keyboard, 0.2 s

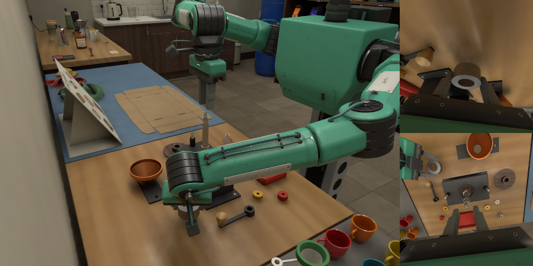R 19 293 705, 0 100 0, -49 0 87, 30. L -26 515 543, 0 87 50, -100 0 1, 57. Base. Camera 568, 0 48 88, 100 -1 0

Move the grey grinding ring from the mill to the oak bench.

L> a1 f3 s1 x10
